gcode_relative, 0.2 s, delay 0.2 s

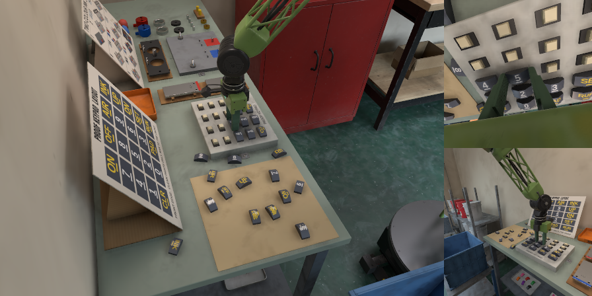R 932 -158 886, 0 0 -100, 20 -98 0, 40. Base. Camera 1039 675 1613, -6 -71 -70, -100 9 0

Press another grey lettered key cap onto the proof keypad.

G91 G1 X0.1 Y0.0 Z1.6 A0.0 B0.0 C0.0 S54.7
